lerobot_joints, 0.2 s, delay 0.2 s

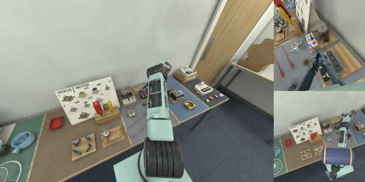R joints 26 73 -32 51 64 92 -137, 586 -251 122, 14 62 -77, 97 -23 -1, 10. Torso joints 438. Base. Camera -5 100 758, 65 -30 -70, -41 -91 0
{"j1.pos": 26.4, "j2.pos": 73.3, "j3.pos": -32.2, "j4.pos": 50.6, "j5.pos": 63.5, "j6.pos": 91.9, "j7.pos": -136.7, "grip.pos": 7, "t1.pos": 438.1, "forward.pos": 0.0, "left.pos": 0.0, "turn_left.pos": 0.0}

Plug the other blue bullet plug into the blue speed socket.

{"j1.pos": 27.3, "j2.pos": 76.6, "j3.pos": -30.8, "j4.pos": 48.7, "j5.pos": 64.1, "j6.pos": 90.4, "j7.pos": -137.1, "grip.pos": 0, "t1.pos": 438.2, "forward.pos": 0.0, "left.pos": 0.0, "turn_left.pos": 0.0}
